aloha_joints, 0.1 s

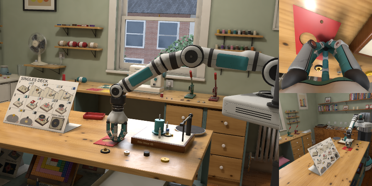R joints -31 77 47 0 56 -141, 671 367 22, 0 0 -100, -99 14 0, 10, tips 0 -13 146, 13 -4 146, 8 11 146, -8 10 146, -11 -4 146. Torso joints 781. Base. Camera -570 1277 538, 75 -63 -17, -64 -77 5
[-0.539, 1.345, 0.817, 0.000, 0.977, -2.466, 0.06, 0.000, -0.013, 0.146, 0.013, -0.004, 0.146, 0.008, 0.011, 0.146, -0.008, 0.010, 0.146, -0.011, -0.004, 0.146, 0.781, 0.000, 0.000, 0.000]

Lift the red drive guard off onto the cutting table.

[-0.539, 1.350, 0.815, 0.000, 0.972, -2.467, 0.00, 0.000, -0.003, 0.141, -0.001, 0.000, 0.138, 0.001, 0.000, 0.139, 0.000, 0.000, 0.139, 0.002, 0.000, 0.138, 0.781, 0.000, 0.000, 0.000]
